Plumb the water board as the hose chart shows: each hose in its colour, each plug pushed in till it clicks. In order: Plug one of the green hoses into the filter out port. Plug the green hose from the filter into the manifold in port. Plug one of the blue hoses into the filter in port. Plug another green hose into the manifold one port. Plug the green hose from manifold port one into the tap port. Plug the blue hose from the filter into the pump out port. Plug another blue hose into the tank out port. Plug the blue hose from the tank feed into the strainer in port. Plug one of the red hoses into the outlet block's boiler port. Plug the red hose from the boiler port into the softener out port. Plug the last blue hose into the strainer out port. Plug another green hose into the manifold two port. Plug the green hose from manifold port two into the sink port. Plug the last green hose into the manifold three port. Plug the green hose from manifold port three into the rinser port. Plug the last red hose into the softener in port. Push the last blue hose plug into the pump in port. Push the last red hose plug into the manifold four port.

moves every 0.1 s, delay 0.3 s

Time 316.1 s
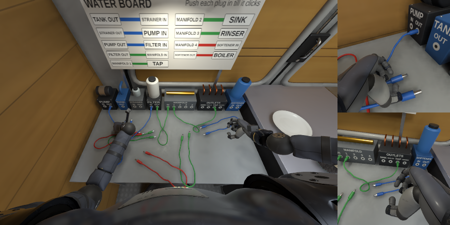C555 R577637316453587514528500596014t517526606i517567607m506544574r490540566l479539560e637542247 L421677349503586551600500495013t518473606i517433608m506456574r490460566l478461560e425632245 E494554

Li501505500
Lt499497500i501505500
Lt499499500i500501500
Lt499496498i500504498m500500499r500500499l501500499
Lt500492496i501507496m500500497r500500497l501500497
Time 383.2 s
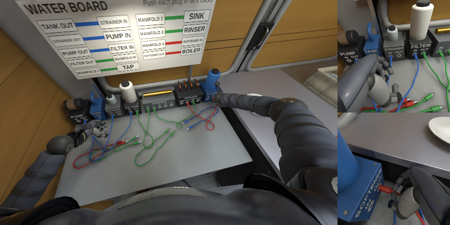C555 R590669394478586546597514521000t517537606i519553608m507545563r490543556l478541551e600579305 L415642321544587523545500411014t517473606i517433608m507457575r490460566l478461559e386608209 E494554

Rt501504497i500500496m499499506r500499504l500499503 L518496482
Rt501493500i499511499m499499506r500496507l501498507 L527495473500501500500
R502498497t500490502i498512500m500499508r500498507l501499504 L532495468
R504491488t500490502i499511501r500499505 L528496473
R506484480t500496500i500504500r500501503l500500502e523484488 L520497481
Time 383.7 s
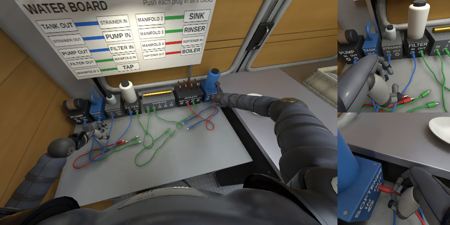C555 R590669394478586546597514521000t517537606i519554608m507544566r490542558l478541552e601579304 L420642317545587523545500411014t517473606i517433608m507457575r490460566l478461559e388609206 E494554

R509478473t500500499m500500502r500500502e530480482 L510498490
R511475469t499499499i499502500e533480476
R511477471l500500501e527483479
R510482477t500499500
R506491487 L501500500
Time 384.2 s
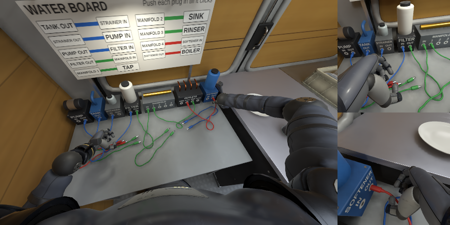C555 R593661384478586546597514521011t518528607i518565607m507543574r490540566l478539558e613572297 L432640305545587522545500410014t517473606i517433608m507457575r490460566l478461559e396610196 E494554

hold
R499500501
hold
hold
hold
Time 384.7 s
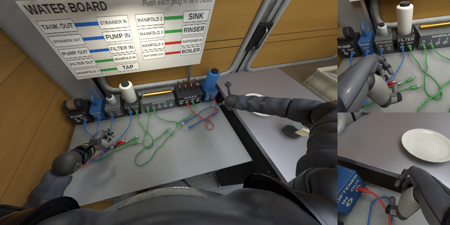C555 R596655376478586546597514521014t517527606i517568607m507543574r490540566l478539559e618568292 L432640305545587522544500410014t517473606i517433608m507457575r490460566l478461559e395610196 E494554

R501499500
L500500499
hold
L500500500
hold
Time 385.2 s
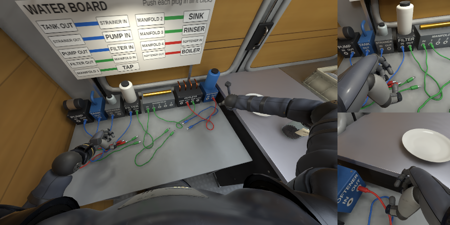C555 R596655376478586546597514521014t517527606i517568607m507543574r490540566l478539559e618568292 L432640305545587522544500410014t517473606i517433608m507457575r490460566l478461559e395610196 E494554

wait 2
R498501499499499500500
R494502499498497500500
R490504498497495500500e499504500
R486505498496493500500e498507500
R482506497494492500500e497510500
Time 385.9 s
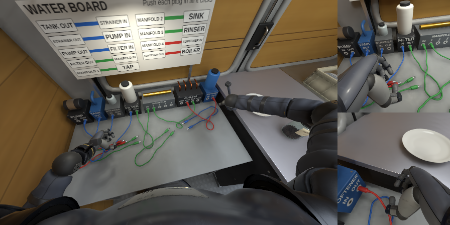C555 R595655376477587545597514522014t517527606i517568607m507543574r490540566l478539559e618568292 L432640305545587522544500410014t517473606i517433608m507457575r490460566l478461559e395610196 E494554

R479507496493489500500e496509502
R476508495492487500500e496510501
R472508494491485501500e496514499
R470508492491483502500e495515500
R469508491491482502500e495515499
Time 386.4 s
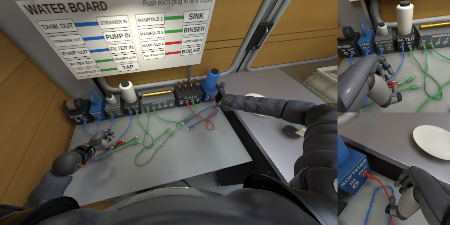C555 R587658374472590533593517534014t517527606i517568607m507543574r490540566l478539559e617572292 L432640305545587522544500410014t517473606i517433608m507457575r490460566l478461559e395610196 E494554

R467507490491480502500e494517498
R467507488492478503500e494518497
R467506487493477504500e495518495
R468504486494476505500e495520493
R470502486495475506500e494521492
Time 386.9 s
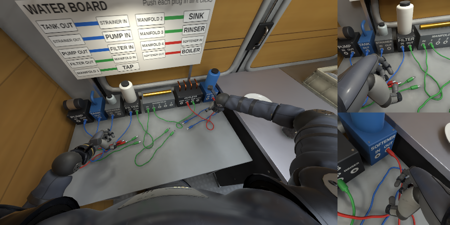C555 R570663369463593506576527559014t517527606i517568607m507543574r490540566l478539559e614580292 L432640305545587522544500410014t517473606i517433608m507457575r490460566l478461559e395610196 E494554

R472501486496475506500e494521491
R475499486498475507500e494521490
R478498487500476508500e495520488
R481497488502477508500e495520487
R485497488504477508500e495520486
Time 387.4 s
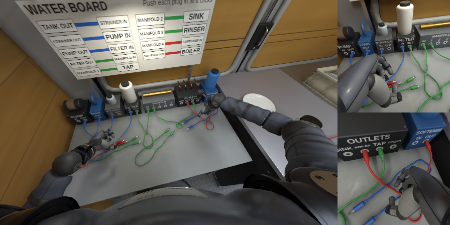C555 R551664359458587475535541584014t517527606i517568607m507543574r490540566l478539559e610593287 L432640305545587522544500410014t517473606i517433608m507457575r490460566l478461559e395610196 E494554

R489497489506478509500e495519484
R492497491507480509500e495517484
R496497492508482508500e496516484
R499497493509484507500e496515484
R502497494509486506500e496514484
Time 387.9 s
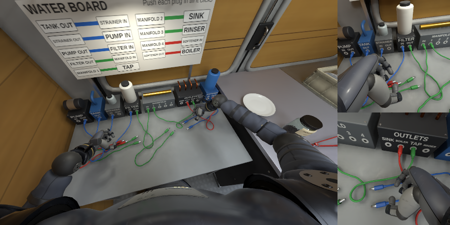C555 R542663353459583463494538592014t517527606i517568607m507543574r490540566l478539559e608602281 L432640305545587522544500410014t517473606i517433608m507457575r490460566l478461559e395610196 E494554

R504498494509488506500e496513484
R505499495510490505500e497511485
R506499496509491504500e497509486
R506499497508493504500e497508488
R506500497507494503500e498506489
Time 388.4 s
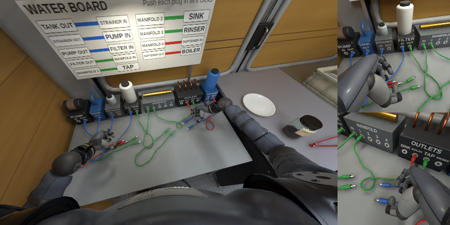C555 R542661349459584465463520591014t517527606i517568607m507543574r490540566l478539559e606610272 L432640305545587522544500410014t517473606i517433608m507457575r490460566l478461559e395610196 E494554

R506500498506495502500e499505491
R505500499505497502500e499504493
R503500499503498501500e499503495
R502500499502499500500
hold
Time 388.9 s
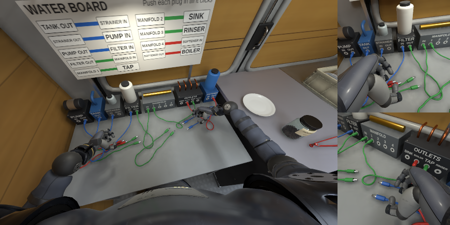C555 R546661348458586472450504587014t517527606i517568607m507543574r490540566l478539559e604614266 L432640305545587522544500410014t517473606i517433608m507457575r490460566l478461559e395610196 E494554

hold
R499501499
R493509496500499500500
R487518493
R485523492500499500500
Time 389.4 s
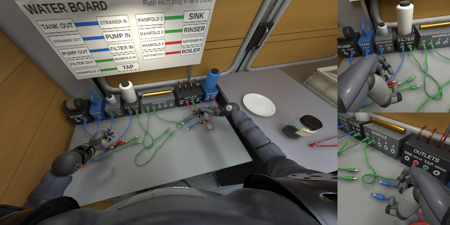C555 R546661348457587475449500586014t517527606i517568607m507543574r490540566l478539559e604615264 L432640305545587522544500410014t517473606i517433608m507457575r490460566l478461559e395610196 E494554

R485524492500499500500
R490524494500499500500
R495520497
R499517499
R500514500
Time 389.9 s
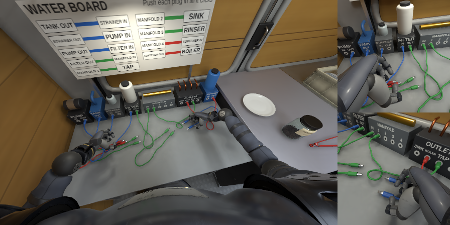C555 R540672344458587473447500585014t517527606i517568607m507543574r490540566l478539559e600618263 L432640305545587522544500410014t517473606i517433608m507457575r490460566l478461559e395610196 E494554

R500508500
hold
hold
Rt500504500i501496500
Rt500505500
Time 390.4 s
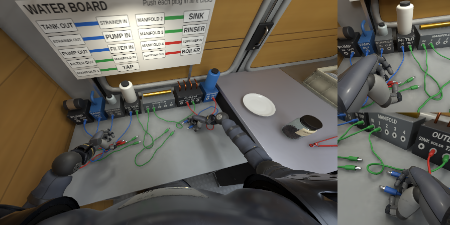C555 R539678344458587474447500585014t518527606i517568607m507543574r490540566l478539559e596621263 L432640305545587522544500410014t517473606i517433608m507457575r490460566l478461559e395610196 E494554

Ri501495500
Ri500495500
hold
Rt499502500i500496500
Rt499497500i500496500
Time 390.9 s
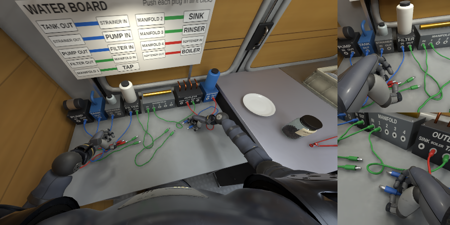C555 R539679344458587474447500585007t518531606i518563607m507543574r490540566l478539559e596621263 L432640305545587522544500410014t517473606i517433608m507457575r490460566l478461559e395610196 E494554

Ri500495500
Rt500502499i500498499m500500499
R500499499t501507498i501496497m500500497r500501498l501500498
R500487499t501513496i502492495r500500497
R500472499t501512495i502490495m500500497r500500497l501500497
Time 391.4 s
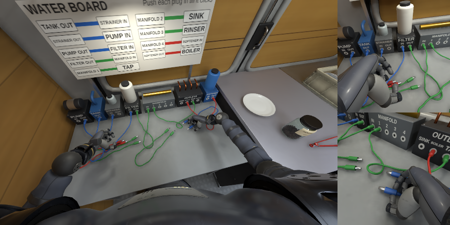C555 R539678344458587474447500585006t518529606i518557608m507543574r490540566l478539559e596621263 L432640305545587522544500410014t517473606i517433608m507457575r490460566l478461559e395610196 E494554

R500461498t500507497i501494497m500500497r500500497
R498454496499499500500t500506498m500500497r500500497l501500498
R496449492498498500500t501507497i501493497m500500497r500500497l500500498
R494447487497497500500t501508496i501491496m500500497r500500497l500500498
R492446481496497500500t501510495i502490495m500500497l500500498
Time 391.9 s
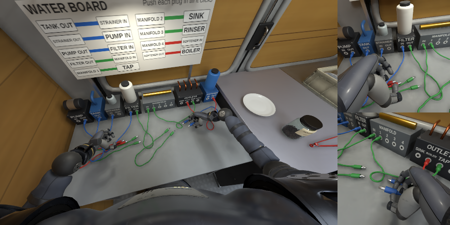C555 R539663342458587473447500585002t518533606i519558607m507543569r490540562l479540556e602617262 L432640305545587522544500410014t517473606i517433608m507457575r490460566l478461559e395610196 E494554

R490445477496496500500t501511494i502489493m500500497r500501497l500501498
R489445475496496499500t501512494i502488493m500500497
R489444475495496499500m500501498l500501499
R488444475495496500500r500501499l500501499
R488444476495496500500m500501499
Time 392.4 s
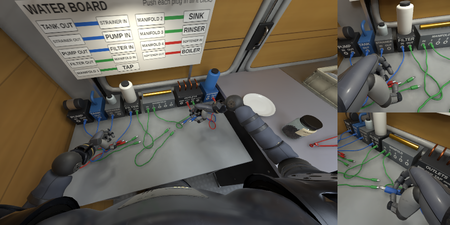C555 R535635333460586467442505582002t518534606i518558608m507543565r490541558l479540552e610610264 L432640305545587522544500410014t517473606i517433608m507457575r490460566l478461559e395610196 E494554

R489444476495495499500
R489444475495495499500r499501499
R488444475495496499500
R488444475495496499500
R488444475495496499500
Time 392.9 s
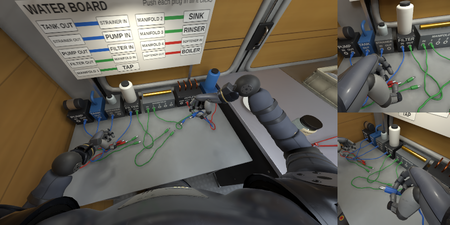C555 R529604319465583457437513576002t517534606i518558608m507545563r490542557l478541551e614601273 L432640305545587522544500410014t517473606i517433608m507457575r490460566l478461559e395610196 E494554

R488444475495496499500e481476541
R488444475496495499500e482467541
R488443475496495499500e488454537
R488443475495496499500
R488443475495496499500e483448530
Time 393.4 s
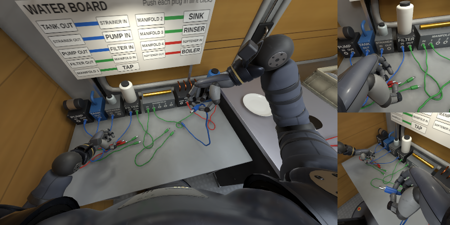C555 R522571303471580448432521570002t517534606i518558608m507545563r490542556l478541551e606586297 L432640305545587522544500410014t517473606i517433608m507457575r490460566l478461559e395610196 E494554

R488444475495496499500e484445524
R489447477495497499500e482450519
R492462489496504502500
R496484505497511505500t501510495i502490494r500501499
R503514521499515507500t502509496i502491495
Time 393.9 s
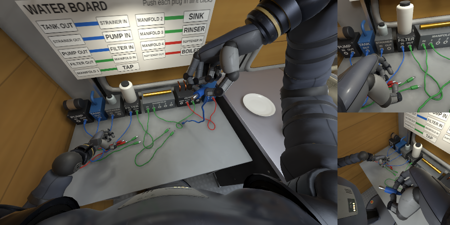C555 R516540289477577440428529563002t517534606i518558608m507545563r490542556l478541551e598557312 L432640305545587522544500410014t517473606i517433608m507457575r490460566l478461559e395610196 E494554

R509538533501518509500t501505497i501495497l500501499
R511548537502519509500e533551465
R510550536503519508500i501494497e528549461
R507549536504518507500t500506497i501492496e529540456
R507549536505518507500t501508496i502491495e526532453
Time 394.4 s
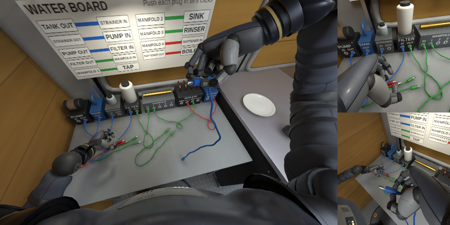C555 R516547299454572447443522579003t518534606i519558608m507545563r490543556l478542551e606563306 L432640305545587522544500410014t517473606i517433608m507457575r490460566l478461559e395610196 E494554

R508550535506519507500t501509495i502490494
R509550535506519507500t501510495i502489494
R508548535506518506500t501512494i501488493
R506545533506517505500
R504537527505514504500
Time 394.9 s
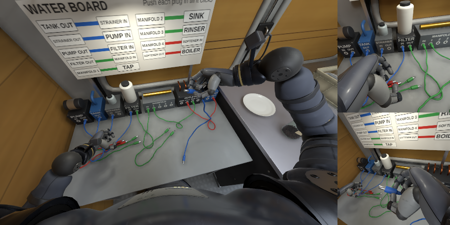C555 R520576322429566476475508597002t518534606i519558607m507545563r490543555l478542550e621587277 L432639305545587522544500410014t517473606i517433608m507457575r490460566l478461559e395610196 E494554

R503527519504510503500
R502514510
R501504503501502500500t502510495i502490494
Rt502508496i502491495
Rt501504498i501494498
